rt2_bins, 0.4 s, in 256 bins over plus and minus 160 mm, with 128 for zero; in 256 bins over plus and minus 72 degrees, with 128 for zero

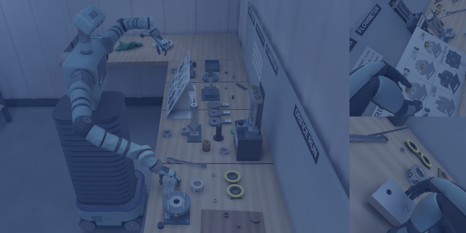R 478 -546 29, 0 0 -100, 100 -10 0, 66, tips 13 0 104, 20 79 105, 5 79 105. L 402 283 317, 0 0 -100, -87 49 0, 17, tips 12 -19 104, 12 -59 105, 6 -37 62. Base. Camera 595 -1632 1148, -6 82 -56, 100 4 -4

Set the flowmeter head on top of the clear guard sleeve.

0 128 128 128 128 128 128 91 128 134 128 128 121 128 128 122 128 128 128 128 128 128 128 203 128 128 128 128 128 128 128 128 128 128 128 128
